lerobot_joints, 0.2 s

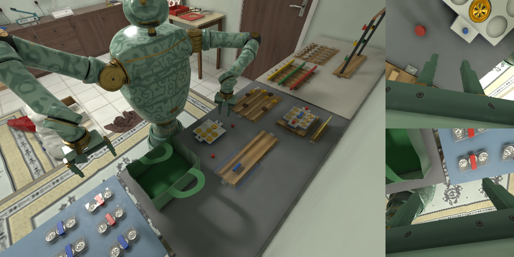R joints 22 132 -31 127 138 -67 30, 310 -455 215, 0 0 -100, 0 -100 0, 110. L joints 97 51 -112 132 98 -87 42, 355 198 52, 0 -1 -100, -92 -40 1, 41. Torso joints 292. Base. Camera 811 -423 741, -53 44 -73, 68 73 -6
{"right_j1.pos": 21.6, "right_j2.pos": 132.2, "right_j3.pos": -30.5, "right_j4.pos": 127.0, "right_j5.pos": 138.0, "right_j6.pos": -67.1, "right_j7.pos": 30.2, "right_grip.pos": 100, "left_j1.pos": 97.2, "left_j2.pos": 51.4, "left_j3.pos": -111.7, "left_j4.pos": 131.5, "left_j5.pos": 98.4, "left_j6.pos": -86.7, "left_j7.pos": 41.5, "left_grip.pos": 37, "t1.pos": 291.8, "forward.pos": 0.0, "left.pos": 0.0, "turn_left.pos": 0.0}

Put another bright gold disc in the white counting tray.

{"right_j1.pos": 21.5, "right_j2.pos": 132.3, "right_j3.pos": -30.5, "right_j4.pos": 127.1, "right_j5.pos": 137.9, "right_j6.pos": -67.1, "right_j7.pos": 30.3, "right_grip.pos": 100, "left_j1.pos": 97.6, "left_j2.pos": 63.4, "left_j3.pos": -112.6, "left_j4.pos": 132.9, "left_j5.pos": 98.1, "left_j6.pos": -86.6, "left_j7.pos": 34.9, "left_grip.pos": 37, "t1.pos": 291.7, "forward.pos": 0.0, "left.pos": -0.1, "turn_left.pos": 0.0}
